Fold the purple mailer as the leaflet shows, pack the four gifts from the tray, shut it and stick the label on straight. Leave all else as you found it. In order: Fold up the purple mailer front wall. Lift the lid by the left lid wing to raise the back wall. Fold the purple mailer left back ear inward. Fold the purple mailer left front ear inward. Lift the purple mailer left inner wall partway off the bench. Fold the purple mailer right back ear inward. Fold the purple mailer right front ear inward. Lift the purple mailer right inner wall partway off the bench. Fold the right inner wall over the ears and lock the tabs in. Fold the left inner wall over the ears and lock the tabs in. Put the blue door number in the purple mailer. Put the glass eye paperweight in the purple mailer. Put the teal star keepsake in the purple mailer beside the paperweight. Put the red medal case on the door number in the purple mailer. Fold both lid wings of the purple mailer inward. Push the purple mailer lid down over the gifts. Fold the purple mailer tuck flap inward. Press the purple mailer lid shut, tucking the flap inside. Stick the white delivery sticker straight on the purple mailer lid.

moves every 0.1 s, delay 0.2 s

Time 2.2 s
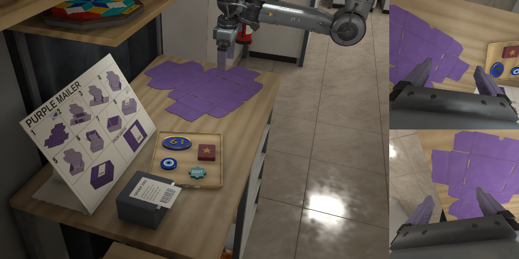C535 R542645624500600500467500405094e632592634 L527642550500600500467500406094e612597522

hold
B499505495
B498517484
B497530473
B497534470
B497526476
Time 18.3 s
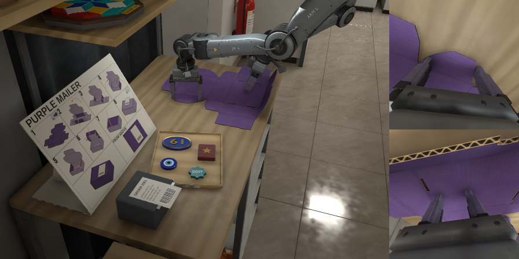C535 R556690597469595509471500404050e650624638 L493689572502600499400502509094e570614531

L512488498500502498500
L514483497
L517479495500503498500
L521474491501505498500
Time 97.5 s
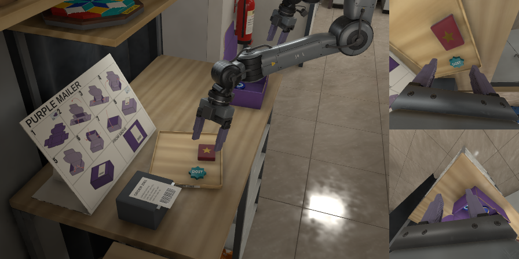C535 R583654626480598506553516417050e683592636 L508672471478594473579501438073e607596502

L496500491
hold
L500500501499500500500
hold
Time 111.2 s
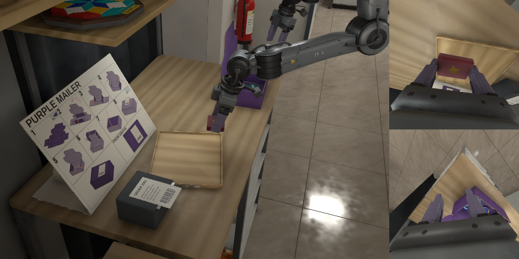C535 R583654626480598506553516417050e683592636 L520668502471596502492500400070e625594502

L525496544501505502500
L524496544501505502500
L524496544501504503500
L523496545501504503500
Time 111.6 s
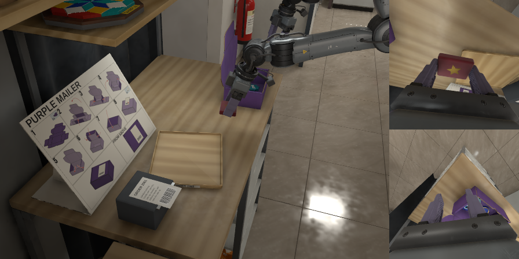C535 R583654625480598506553516417050e683592636 L530667519468594505486500401070e633592500

L520497546501504503500
L516498547500504501500
L514499548
L510501549500502499500
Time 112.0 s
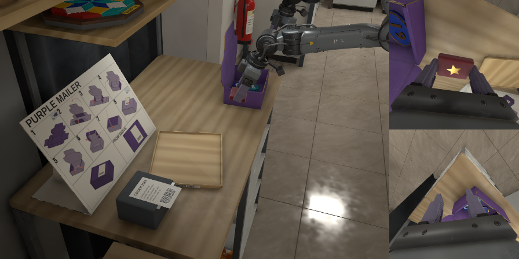C535 R583654625480598506553516417050e683592636 L539665540464593508480501402070e637590495

L508502550500503499500
L507501550499503499500
L507504547499502498500
L505519536499502496500
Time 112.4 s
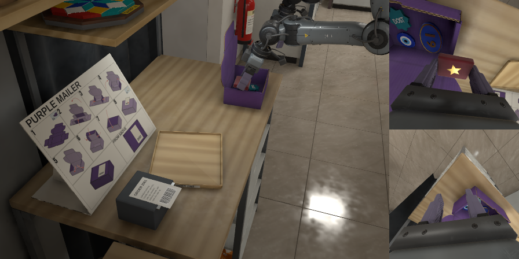C535 R583654625480598506553516417050e683592636 L544665561465593510475501403070e628593499

L503535521498501494500
L502538509498500494500
L501534503499500495500
L501526499
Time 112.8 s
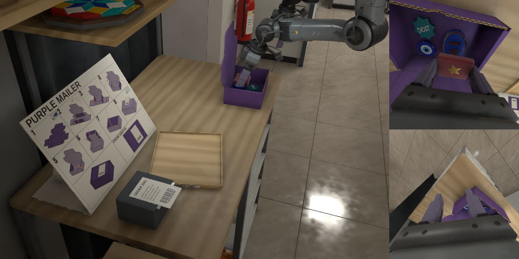C535 R583654626480598507553516417050e683592636 L546676578472596507473499404070e620595515

L500518499
L500509499500500499500
L500502500
hold
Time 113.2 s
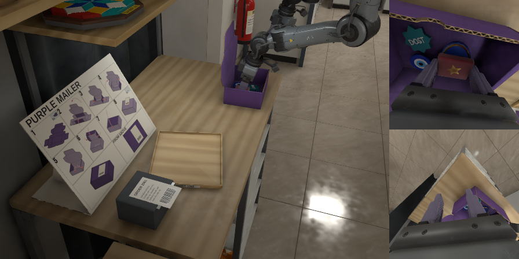C535 R583654625480598506553516417050e683592636 L546686578475597507473500404070e618595518

hold
L500500500500500501511
hold
L500500500500500500500
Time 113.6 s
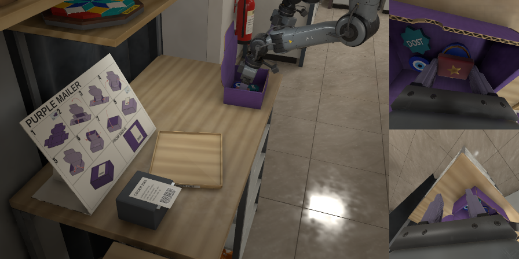C535 R583654625480598506553516417050e683592636 L546687578475597507473500404070e618595519

hold
L500496500
L499477500501500503500
L499458498502501506495
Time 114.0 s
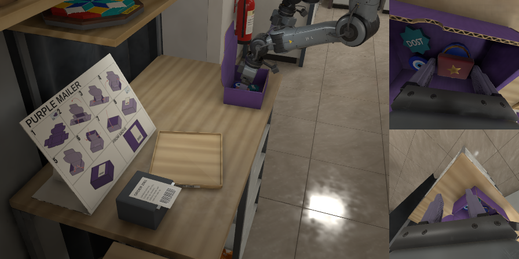C535 R583654625480598506553516417050e683592636 L546686578475597507473500404081e618595518

L501454491501504505500
L502459483498508504500
L502471469496514501500
L502482457493520498495
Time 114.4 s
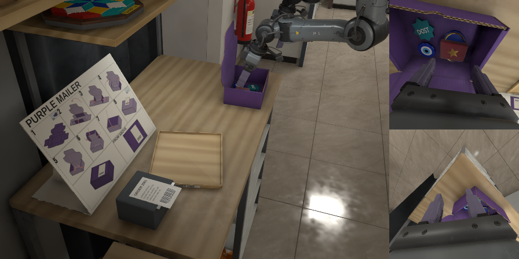C535 R583654625480598506553516417050e683592636 L546669575469595510469499405076e622595510

L503486451492522497500
L503486452492522496495
L504487452492522496500
L502488455493521497495
